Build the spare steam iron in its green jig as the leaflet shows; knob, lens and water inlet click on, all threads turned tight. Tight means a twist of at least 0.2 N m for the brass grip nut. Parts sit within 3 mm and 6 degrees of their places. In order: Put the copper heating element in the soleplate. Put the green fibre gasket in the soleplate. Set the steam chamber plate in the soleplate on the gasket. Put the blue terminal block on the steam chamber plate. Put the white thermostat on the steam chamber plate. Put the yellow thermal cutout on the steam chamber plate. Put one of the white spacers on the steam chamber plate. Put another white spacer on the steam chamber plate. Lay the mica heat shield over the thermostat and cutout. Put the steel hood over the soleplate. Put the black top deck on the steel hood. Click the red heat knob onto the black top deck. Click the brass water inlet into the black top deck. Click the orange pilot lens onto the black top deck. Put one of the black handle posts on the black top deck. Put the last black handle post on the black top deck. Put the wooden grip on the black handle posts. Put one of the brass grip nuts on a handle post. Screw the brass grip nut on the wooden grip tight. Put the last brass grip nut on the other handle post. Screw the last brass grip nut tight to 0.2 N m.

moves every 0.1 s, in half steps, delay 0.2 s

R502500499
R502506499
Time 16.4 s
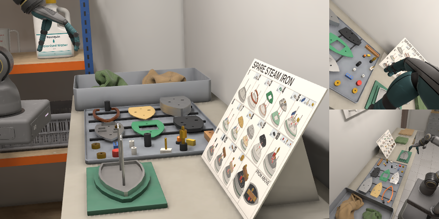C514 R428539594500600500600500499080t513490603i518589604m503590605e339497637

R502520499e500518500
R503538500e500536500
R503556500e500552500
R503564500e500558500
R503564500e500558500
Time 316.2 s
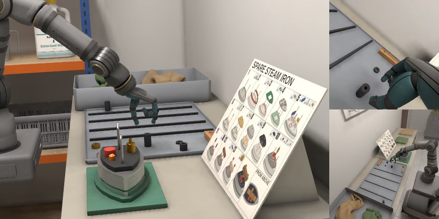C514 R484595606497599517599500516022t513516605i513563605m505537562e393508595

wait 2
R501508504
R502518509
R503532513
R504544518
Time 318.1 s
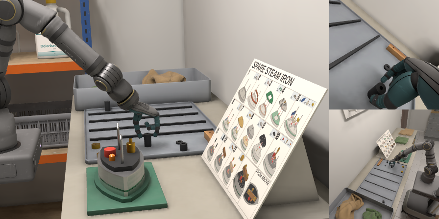C514 R484606610497599517599500516016t513520605i513559605m505537562e400511592

Rt500504500i500496500
Rt500504500i500495500
Rt500504500i500495500
Rt500501499i500499499
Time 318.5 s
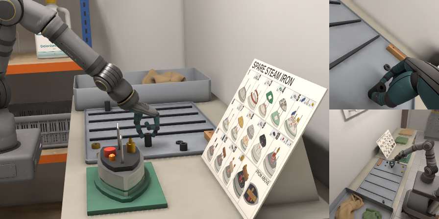C514 R484606610497599517599500516009t513524605i513555605m505537562e400511592

Rt500506498i501495498m500500499
Rt500508498i501493498m500500497
hold
Rm500500497
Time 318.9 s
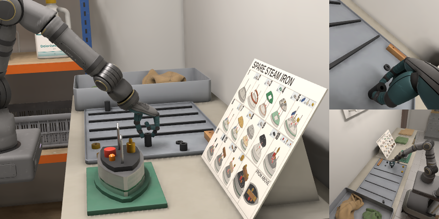C514 R484606610497599517599500516008t513525604i513554605m505537562e400511592

Rt501508498i501492498m500500497
hold
Rt501509498i501491498m500500497
hold
R499494496t501510497i501491497m500500498
R499484488m500500498
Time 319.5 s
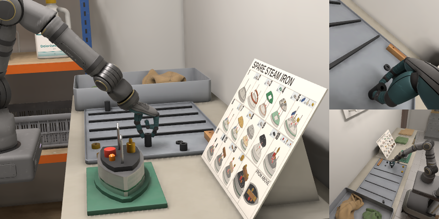C514 R484606610497599517599500516007t513526604i513553605m505537556e400511592

R496472470i501490497m500500498
R493460449t501510497
R490450426m500501498
R488440407i502489497
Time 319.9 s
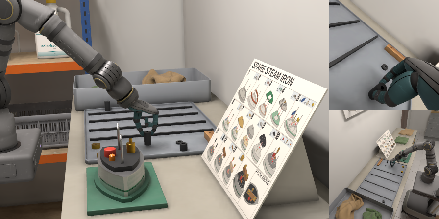C514 R484603606497599517599500516006t513526604i513553605m505537554e398510592

R487434393t501511497
R487430386
R487430383
R487430383i501488496
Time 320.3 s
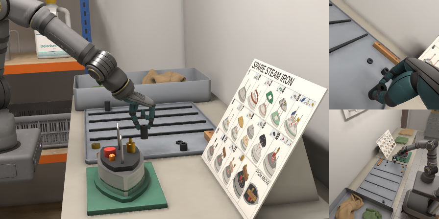C514 R482595593497599517599500516007t513526604i513553605m505538552e393508592

R486430382
R484432380t501512497i502488496
R483436378t501512496
R485442377t501513496i502488496
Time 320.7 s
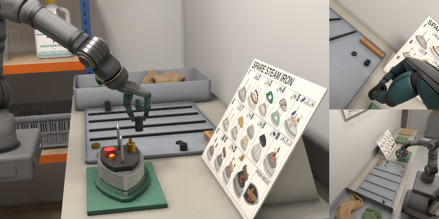C514 R480582572497599517599500516007t513526604i513553605m505538552e390508590

R484448376
R484452373
R484460370
R484466370
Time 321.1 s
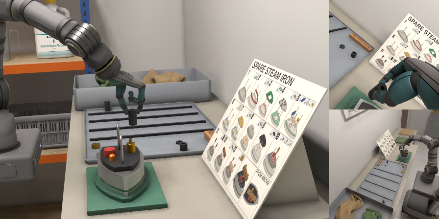C514 R477573553497599517599500516006t513526604i513553605m505538552e392510583

R485476374
R486482389
R488490407e514540443
R491494431
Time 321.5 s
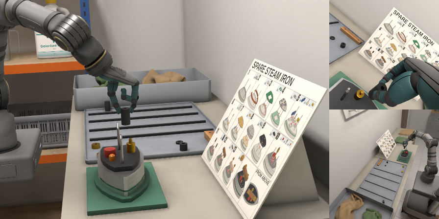C514 R475569533497599517599500516006t513526604i513553605m505538552e396515573

R494498454
hold
hold
hold
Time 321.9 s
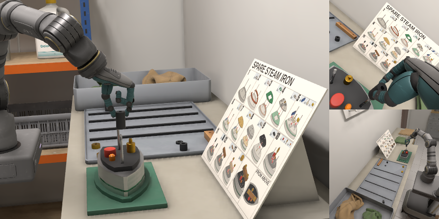C514 R474568523497599517599500516006t513526604i513553605m505538552e398520567

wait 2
R501504502
R501508502
R501512502499500498500
R500514500
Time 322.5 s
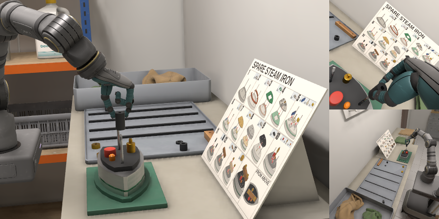C514 R474568523497599517599500516006t513526604i513553605m505538552e398520567

R500514500
R500514500
R501514502
R501514502
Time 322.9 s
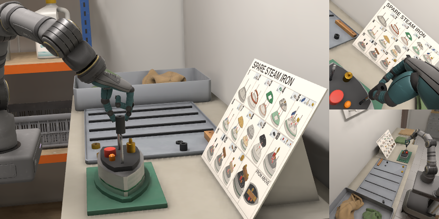C514 R473571523498599516599500516006t513526604i513553605m505538552e398520567

R501514502
R501514502
R500516500
R500516500
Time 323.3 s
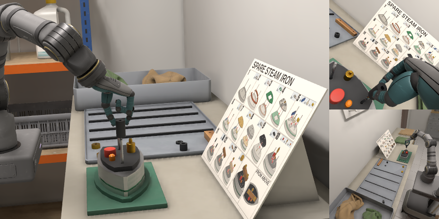C514 R473573523498599516599500516006t513526604i513553605m505538552e398520567

R500512500
hold
hold
hold
